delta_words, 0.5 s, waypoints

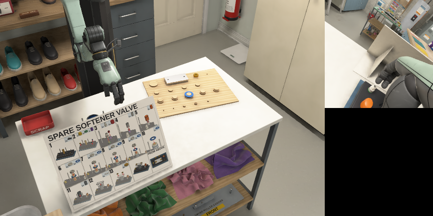R -213 867 1075, 0 100 1, 44 1 -90, 69, tips 19 12 149, 31 100 150, 8 100 150, -13 48 79. Base. Camera 1042, -1 66 75, 100 1 0

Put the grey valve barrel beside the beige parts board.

R left 83 up 1 near 98 ccw 3 open 1t500500500i500501500m500500500r500500500 B500500500
